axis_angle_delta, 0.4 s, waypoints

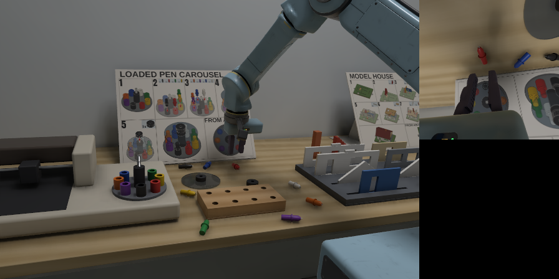R 632 210 59, 13 1 -99, -7 100 0, 21. Camera -221 527 358, 92 -27 -29, -27 -96 4

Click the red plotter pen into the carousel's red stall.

position: 0.3 -0.3 -4.5; rotation: 0.78 -0.37 0.50 0.1
